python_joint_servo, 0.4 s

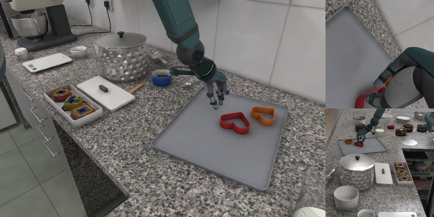R joints 5 69 86 -15 -24, 690 -56 72, 6 -25 -97, 97 24 0, 5, tips 16 32 124, 16 61 125, 6 43 75. Torso joints 896. Base. Camera 190 -519 498, 43 71 -56, 84 -53 -3
arm.servo_j([0.089, 1.212, 1.502, -0.264, -0.423])
arm.gripper.move(0.005)
arm.move_thumb(0.016, 0.032, 0.124)
arm.move_index(0.016, 0.061, 0.125)
arm.move_middle(0.006, 0.043, 0.075)
torso.move(0.896)
base.move(0.000, 0.000, 0.000)

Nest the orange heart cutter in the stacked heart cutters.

arm.servo_j([0.178, 1.378, 1.090, -0.033, -0.493])
arm.move_thumb(0.015, 0.032, 0.124)
arm.move_middle(0.006, 0.044, 0.074)
